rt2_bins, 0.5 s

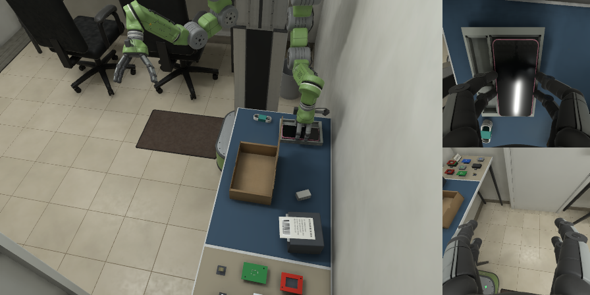R 515 -399 289, 72 13 -68, 18 -98 0, 126, tips 18 -74 147, 18 74 147, -18 74 147, -18 -74 147. L 429 272 39, 0 0 -100, 100 7 0, 63, tips 19 39 147, 18 -40 146, -18 -43 147, -18 41 147. Base. Camera 1382 195 1091, -59 -18 -79, -24 97 -5

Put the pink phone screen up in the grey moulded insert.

0 128 128 128 128 128 128 0 128 128 128 128 128 128 128 128 128 128 128 128 128 128 128 128 128 128 89 128 136 128 128 120 128 128 124 128 128 136 128 128 128 128
